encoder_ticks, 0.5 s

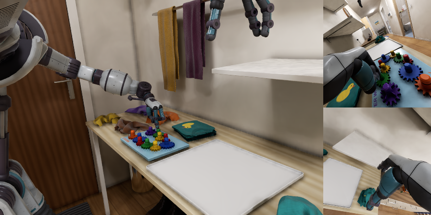R joints 126 77 -93 124 80 -80 48, 563 -354 526, 0 0 -100, 100 0 0, 119, tips 21 -14 152, 30 130 154, 6 130 155. L joints 58 65 -72 87 138 -54 -87, 584 322 78, -2 -35 -94, -22 92 -34, 0, tips 30 -54 100, 26 -60 154, 9 -54 93. Torso joints 551. Camera 165 -845 518, 35 90 -26, 92 -38 -8
3487,2928,990,3460,2958,1140,2591,119,21,-14,152,30,130,154,6,130,155,2711,2789,1231,3035,3614,1432,1053,0,30,-54,100,26,-60,154,9,-54,93,551

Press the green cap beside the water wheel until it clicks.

3491,2927,993,3459,2959,1137,2591,119,21,-14,152,30,130,154,6,130,155,2716,2793,1232,3047,3603,1436,1066,0,30,-54,100,26,-61,154,9,-54,93,550
